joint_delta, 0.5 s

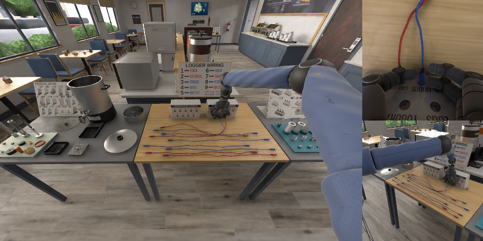R joints 98 27 -124 63 -64 17 38, 989 -326 36, 5 -1 -100, -2 100 -1, 16, tips 0 -20 158, 15 19 160, -15 19 160. Torso joints 685. Base. Camera 144 -5 711, 77 0 -64, 0 -100 0

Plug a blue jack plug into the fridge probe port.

R521522512550485486518509t500494501i500502500m500502500 B500500500
